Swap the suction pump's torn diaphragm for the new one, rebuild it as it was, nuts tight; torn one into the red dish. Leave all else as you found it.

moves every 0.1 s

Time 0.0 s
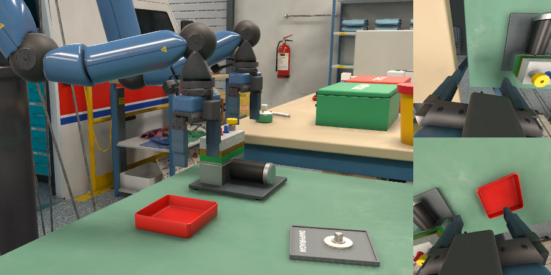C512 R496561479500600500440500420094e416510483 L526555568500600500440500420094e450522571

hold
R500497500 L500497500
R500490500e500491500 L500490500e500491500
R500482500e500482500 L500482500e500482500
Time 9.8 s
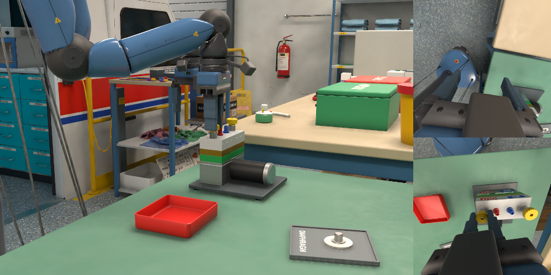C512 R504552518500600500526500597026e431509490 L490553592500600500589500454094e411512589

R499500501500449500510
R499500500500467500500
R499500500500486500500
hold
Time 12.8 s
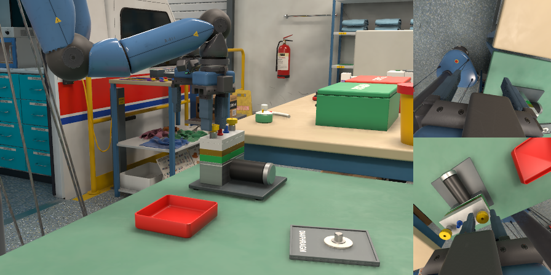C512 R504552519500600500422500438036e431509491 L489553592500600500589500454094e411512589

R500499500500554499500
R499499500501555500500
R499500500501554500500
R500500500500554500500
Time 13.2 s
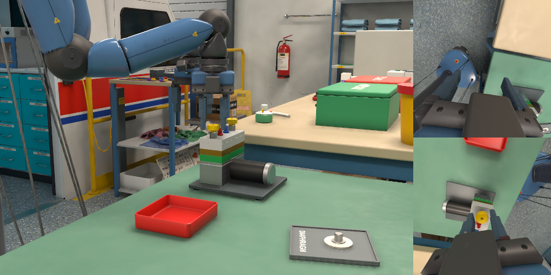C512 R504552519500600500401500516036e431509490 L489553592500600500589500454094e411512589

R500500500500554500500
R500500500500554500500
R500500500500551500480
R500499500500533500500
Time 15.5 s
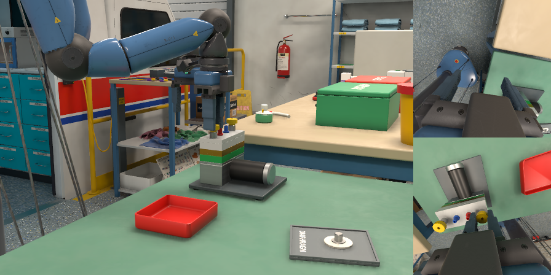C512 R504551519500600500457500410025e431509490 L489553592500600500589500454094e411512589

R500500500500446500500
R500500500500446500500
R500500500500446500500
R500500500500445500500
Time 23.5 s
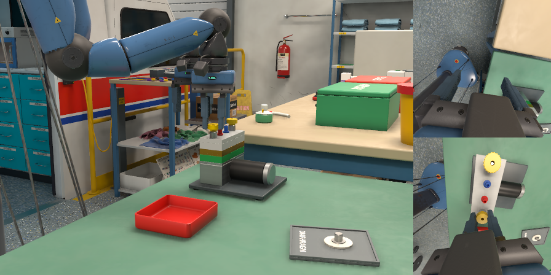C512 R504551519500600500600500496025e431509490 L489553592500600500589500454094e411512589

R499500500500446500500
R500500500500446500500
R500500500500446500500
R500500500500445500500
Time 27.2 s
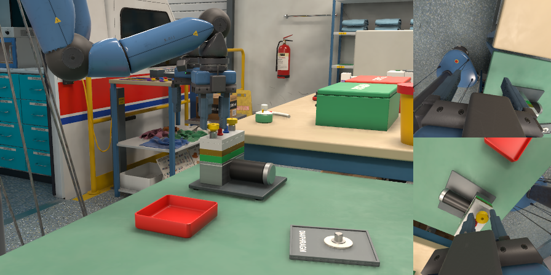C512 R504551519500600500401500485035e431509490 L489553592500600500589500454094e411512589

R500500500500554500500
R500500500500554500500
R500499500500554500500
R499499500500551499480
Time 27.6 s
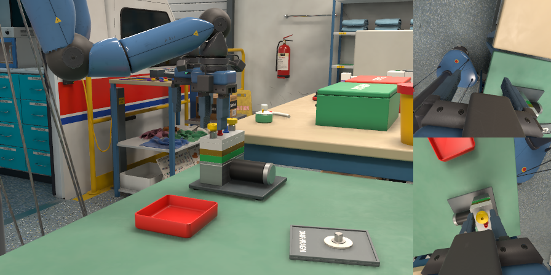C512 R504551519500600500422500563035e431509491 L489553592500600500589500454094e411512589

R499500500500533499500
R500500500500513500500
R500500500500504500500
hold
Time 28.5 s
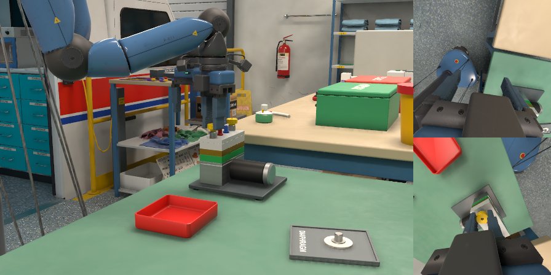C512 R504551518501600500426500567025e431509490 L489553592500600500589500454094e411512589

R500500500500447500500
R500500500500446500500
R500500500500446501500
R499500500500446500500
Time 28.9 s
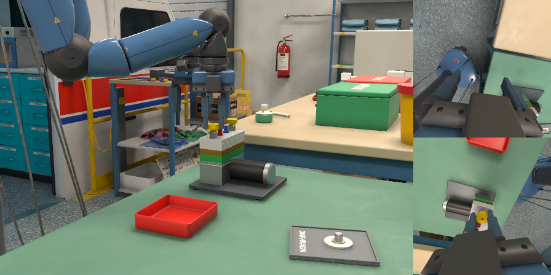C512 R504551518501600500400501492025e431509490 L489553592500600500589500454094e411512589

R499500500500446500500
R499500500499445500500
R499500500499445500500
R499500500499446500500
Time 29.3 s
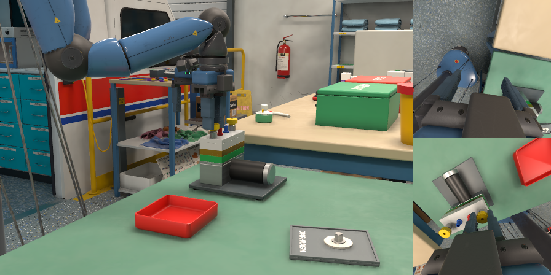C512 R504551518501600500439501421025e431509490 L489553592500600500589500454094e411512589

R499500500500446500500
R499500500499446501500
R499500500499446500500
R499500500500445500500
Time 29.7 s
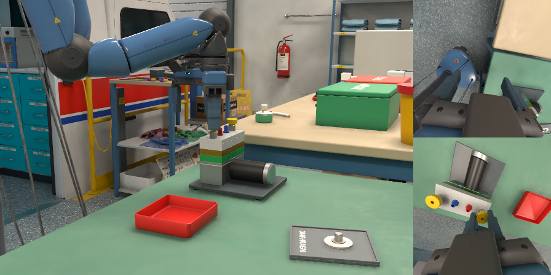C512 R504551519501600500517500402025e431509490 L490553592500600500589500454094e411512589

R499500500499446500500
R499500500499446500500
R499500500499445500500
R499500500499445500500
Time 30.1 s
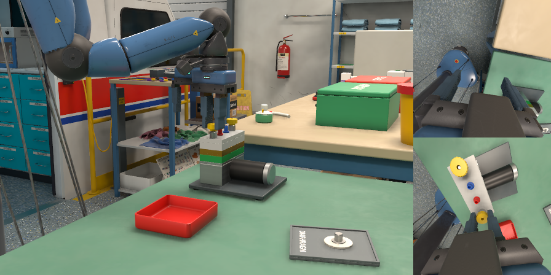C512 R504551519500600500585500447025e431509490 L489553592500600500589500454094e411512589

R499500500499446500500
R499500500500446500500
R499500500500446500500
R499500500500446500500
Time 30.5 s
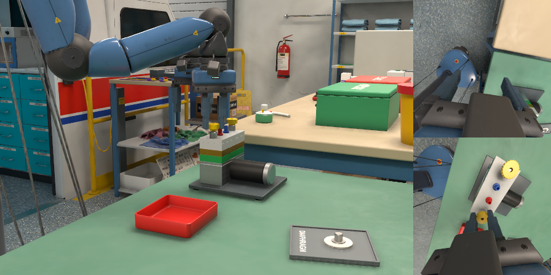C512 R504551519500600500596500527025e431509490 L489553592500600500589500454094e411512589

R499500500500446500500
R500500500500446500500
R500500500500446500500
R500500500500446500500
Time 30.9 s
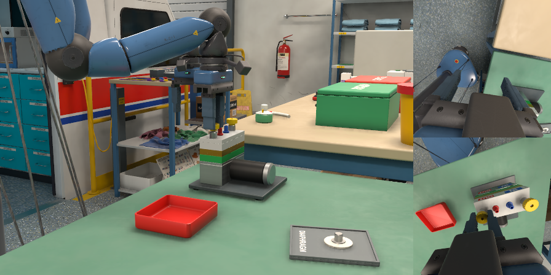C512 R504551519500600500546500589025e431509490 L489553592500600500589500454094e411512589

R500500500500446500500
R500500500500449500511
R500500500500467500500
R500500500500486500500
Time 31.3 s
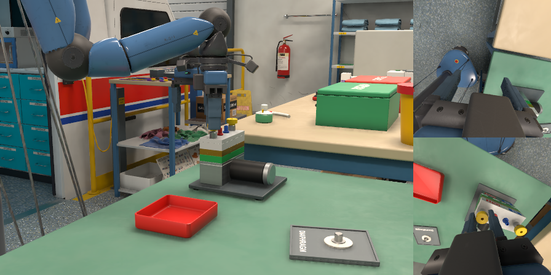C512 R504551519500600500487500599035e431509490 L489553592500600500589500454094e411512589

hold
hold
hold
hold
R500499500500523500500
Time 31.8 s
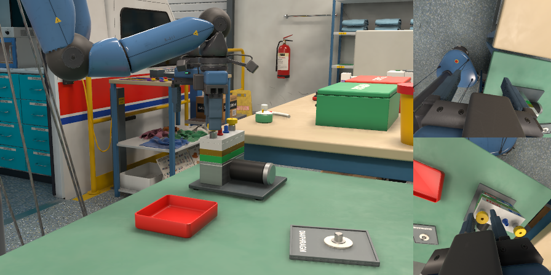C512 R504551519500600500490500600036e431509490 L489553592500600500589500454094e411512589

R500499500500546500500
R500500500500553499500
R499500500500554500500
R499500500500554500500
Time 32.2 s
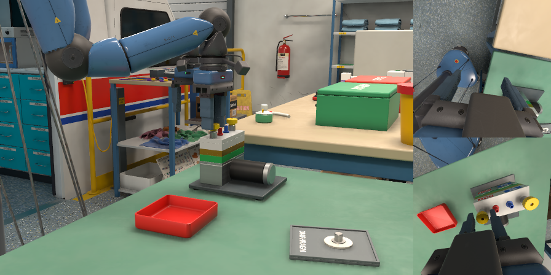C512 R504551519500600500565500576036e431509490 L489553592500600500589500454094e411512589

R500500500500554500500
R500500500500554500500
R500500500500554500500
R500499500500555500500
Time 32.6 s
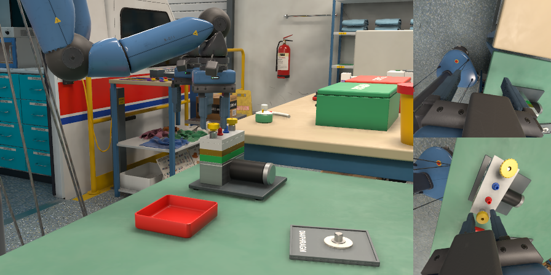C512 R504551519500600500600500503036e431509490 L489553592500600500589500454094e411512589

R500499500500554500500
R500500500500554500500
R500500500500554500500
R500500500500554500500
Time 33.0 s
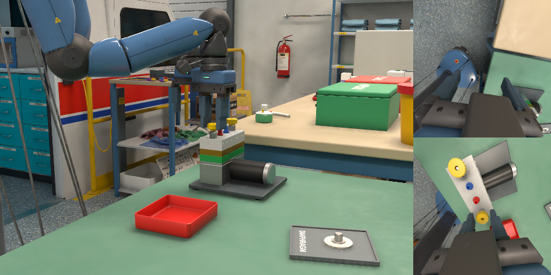C512 R504551519500600500569500428036e431509490 L489553592500600500589500454094e411512589

R499500500500554500500
R499500500500554500500
R500499500500554500500
R500499500500555500500
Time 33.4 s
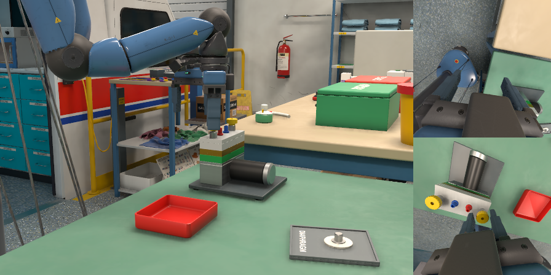C512 R504551519500600500494500400036e431509491 L489553592500600500589500454094e411512589

R500500500500555500500
R500500500500554499500
R500500500500554499500
R500500500501554500500
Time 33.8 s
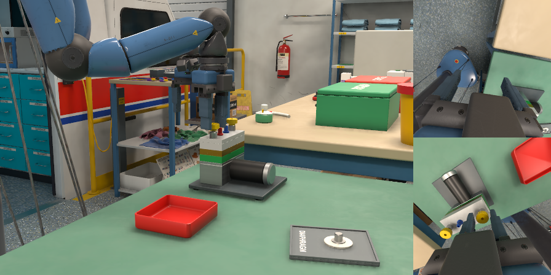C512 R504551519500600500422500438036e431509490 L489553592500600500589500454094e411512589

R500500500501554500500
R500499500500554500500
R499499500500554500500
R500500500500554500500
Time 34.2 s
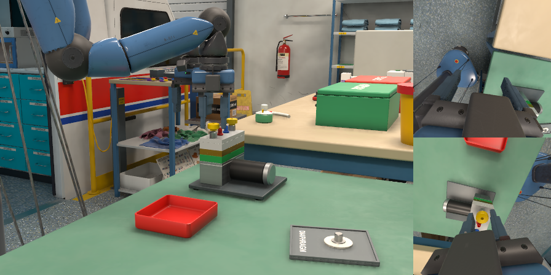C512 R504551519500600500401500515036e431509490 L489553592500600500589500454094e411512589

R500500500500554500500
R500500500500554500500
R499500500500551500480
R500500500500533500500
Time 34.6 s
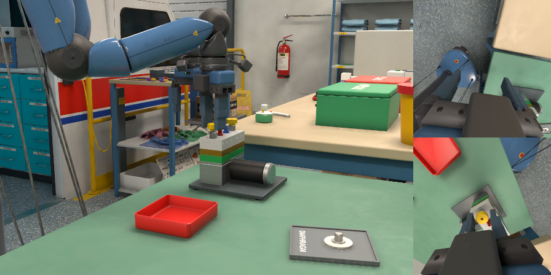C512 R504551519500600500439500580036e431509490 L489553592500600500589500454094e411512589

R500499500500514500500
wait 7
R499499500
hold
hold
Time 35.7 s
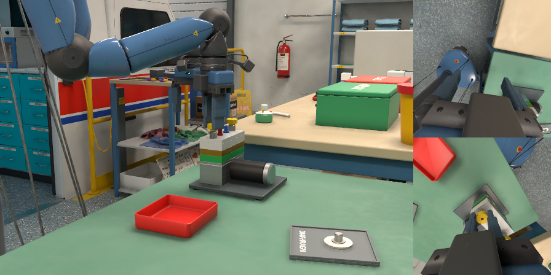C512 R504551519500600500445500583025e431509490 L490553592500600500589500454094e411512589

R499498500500478500500
R499498500500456500500
R499498500500449500500
R499498500500449500500
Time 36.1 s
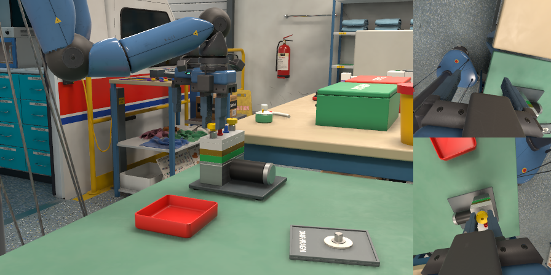C512 R504551519500600500410500544025e431509490 L490553592500600500589500454094e411512589

R499498500500449500500
R499498500500449500500
R499497500500449500500
R499497500500449500500
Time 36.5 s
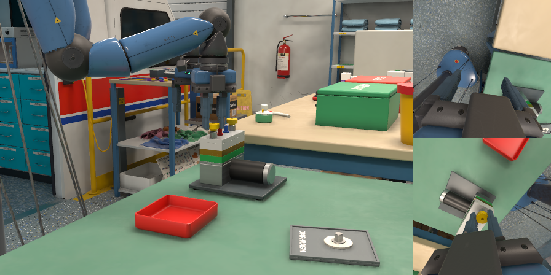C512 R504551519500600500405500468025e431509490 L490553592500600500589500454094e411512589

R499497500500448500500
R499497500500448500500
R499497500500449500500
R499497500500449500500
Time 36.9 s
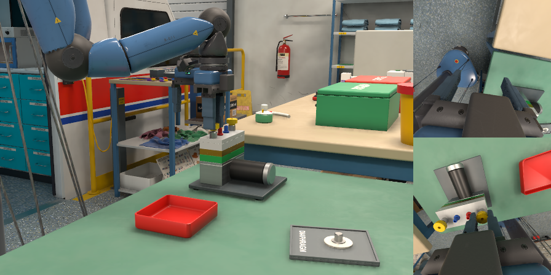C512 R504551519500600500456500410025e431509490 L490553592500600500589500454094e411512589

R499497500500448500500
R499496500500448500500
R499496500500449500500
R499496500500449500500
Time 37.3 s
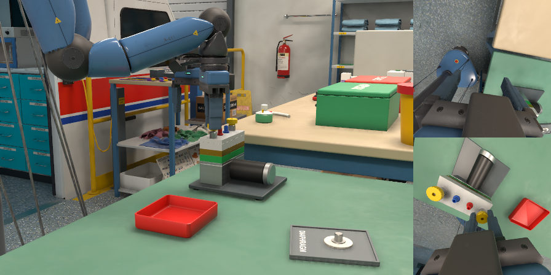C512 R504551518500600500533500405025e431509490 L490553592500600500589500454094e411512589

R499496500500448500500
R499496500500448500500
R499496501500449500500
R499496501500449500500
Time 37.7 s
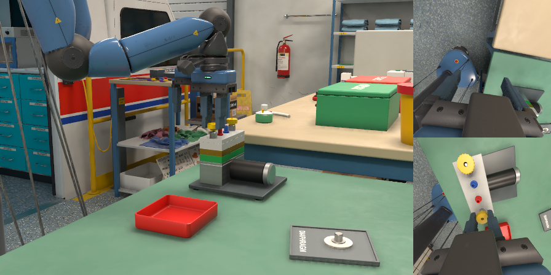C512 R504551518500600500590500456025e431509490 L490553592500600500589500454094e411512589

R499496501500448500500
R499495500500448500500
R499495500500449500500
R499500500500449500500
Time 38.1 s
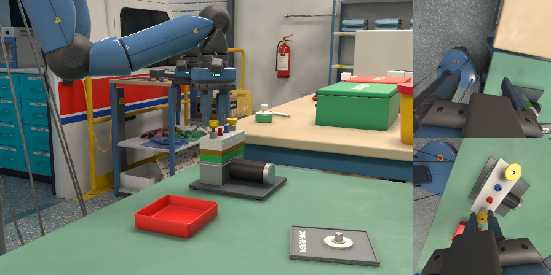C512 R504549519500600500594500533025e432509491 L489553592500600500589500454094e411512589

R499501500500449500500
R499500500500452500500
R499500500500470500500
hold
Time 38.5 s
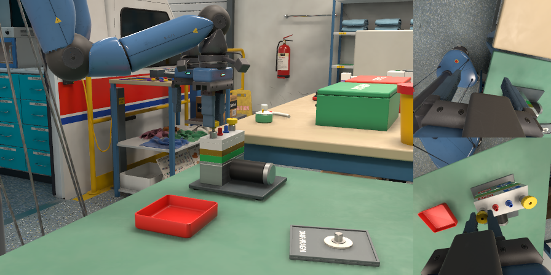C512 R504550519500600500555500583025e431509490 L490553592500600500589500454094e411512589

hold
hold
R499493500
R498487498
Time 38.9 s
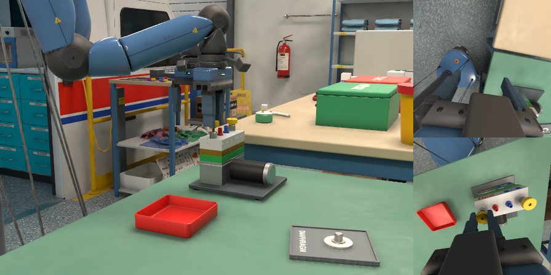C512 R504549518500600500554500584025e431509491 L490553592500600500589500454094e411512589

R495490487500506500500
R491497475500513500500
R487505467500516500500
R486510463500517500500
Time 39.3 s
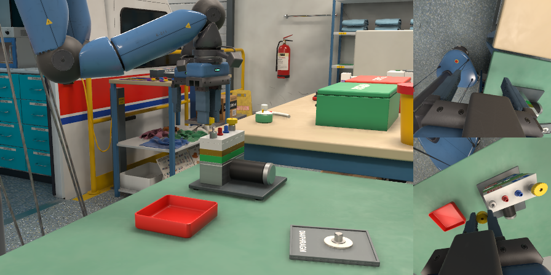C512 R500547509500600500567500574025e427511487 L489553592500600500589500454094e411512589

R486513461500518500500
R486514462500518500500
R486515462499519500500
R486515462499519500500
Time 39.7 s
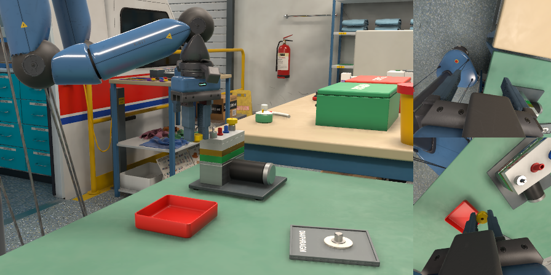C512 R494554492500600500585499552025e416513482 L489553592500600500589500454094e411512589

R486516462500518500500
R486517462500518500500
R486518462499518500500
R486518462499518500500
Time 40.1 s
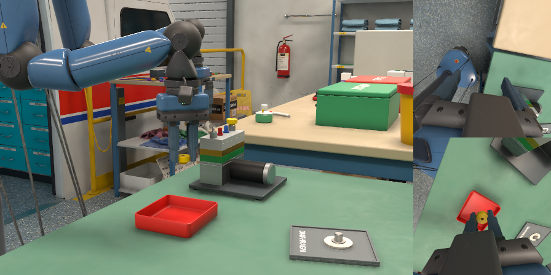C512 R488561475500600501596499526025e409513481 L489553592500600500589500454094e411512589

R486519462499518500500
R486520462499518500500
R486521462500518500500
R486521462500518500500
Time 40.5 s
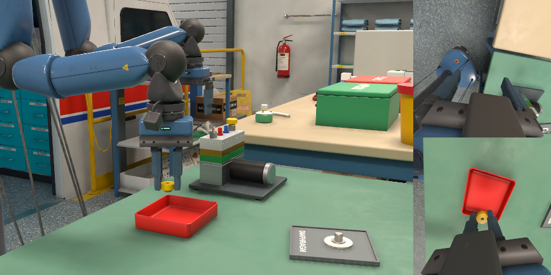C512 R482570458501600501600499498025e405513481 L489553592500600500589500454094e411512589

R486524461499518500500
R487526463499517500500
R490526471499514500500
R494525481499509500500
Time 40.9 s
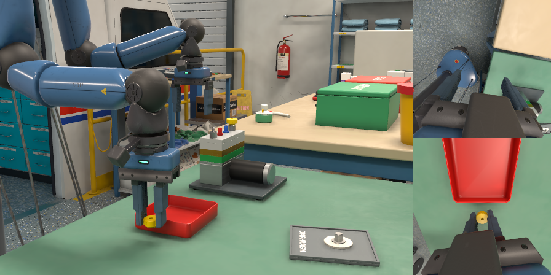C512 R476582442501600501596500473025e406513481 L489553592500600500589500454094e411512589

R497517490499504500500
R499508497500501500517
hold
hold
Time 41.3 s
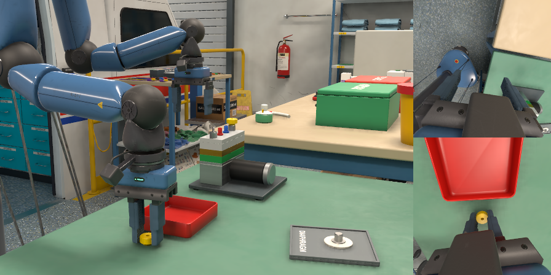C512 R475587440501600500595500470025e408513480 L489553592500600500589500454094e411512589

R500500500
hold
hold
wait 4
R501500500
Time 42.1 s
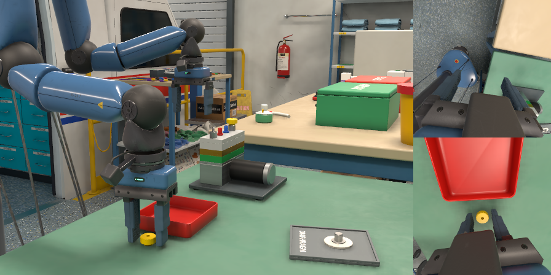C512 R475587440501600500595500470042e408513480 L489553592500600500589500454094e411512589

hold
R500500500
hold
hold
R500489502500501500500
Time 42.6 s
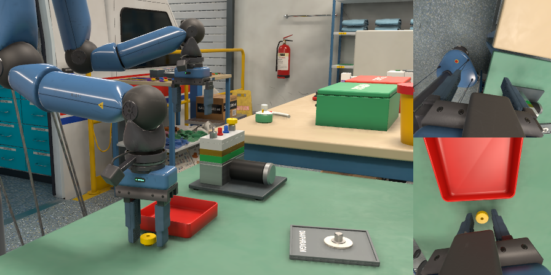C512 R475587440501600500595500470042e408513480 L489553592500600500589500454094e411512589

R502477506500503500500
R506469516500507500500
R510466526500512501500
R514467534500515501500
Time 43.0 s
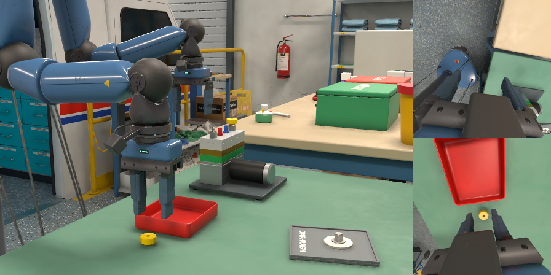C512 R478574447500600500591500459042e406513481 L489553592500600500589500454094e411512589

R516471538500517500500
R516475539500518500500
R516478540501518500500
R516481540501518500500
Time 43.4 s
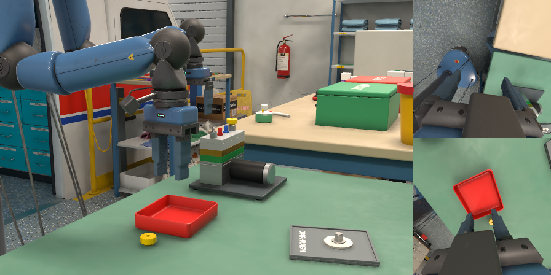C512 R485563464500600499578500437042e407513481 L489553592500600500589500454094e411512589

R516482540501518500500
R517483540501518500500
R517484540501518500500
R516486540500518500500
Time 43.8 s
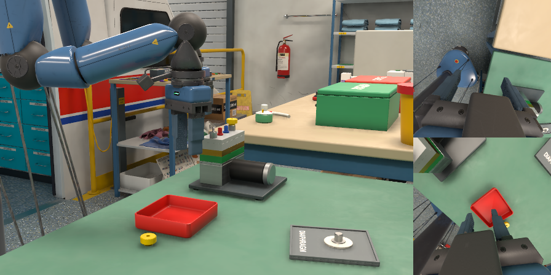C512 R492555481500600500557500418042e414513481 L489553592500600500589500454094e411512589

R516487540500518500500
R516487540501518500500
R516488540501518499500
R516489539501518500500
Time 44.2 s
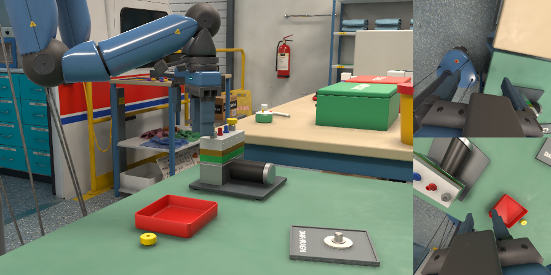C512 R499550499500600499532499405042e423512484 L489553592500600500589500454094e411512589

R516489539501518500500
R516490540500518500500
R516491540500518500500
R516492539501518500500
